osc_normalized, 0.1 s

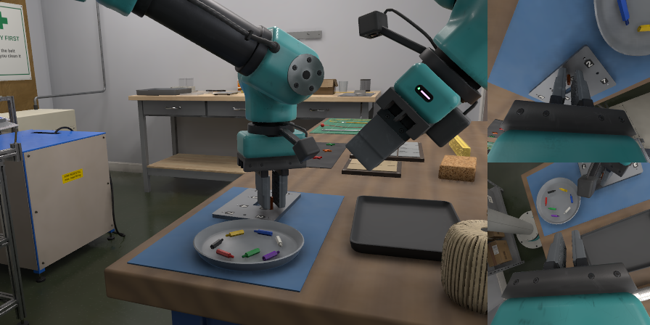R 695 -172 131, -13 68 -73, 99 14 -5, 14. L 768 9 25, 0 0 -100, -78 63 1, 13. Camera 249 -349 224, 77 60 -22, 62 -79 -2

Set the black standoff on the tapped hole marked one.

[0.000, 0.000, 0.000, 0.000, 0.000, 0.000, 0.71, -0.001, 0.000, 0.018, 0.000, 0.000, 0.000, 0.73]
